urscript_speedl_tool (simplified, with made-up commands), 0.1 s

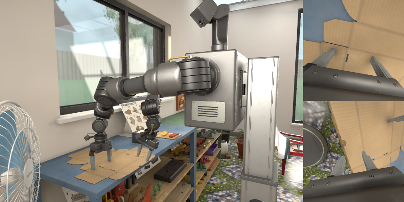R -51 404 1062, -29 94 18, -80 -34 49, 50. L -272 432 1043, 0 100 0, 51 0 86, 109. Base. Camera 447, 0 10 100, 100 1 0

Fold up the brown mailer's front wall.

right: speedl(in_tool([0.000, 0.000, 0.000, 0.00, 0.00, 0.00]), a=5)
right: rq_move(138)
left: speedl(in_tool([0.000, 0.000, 0.000, 0.00, 0.00, 0.00]), a=5)
left: rq_move(0)
set_base([0.000, 0.000, 0.00])
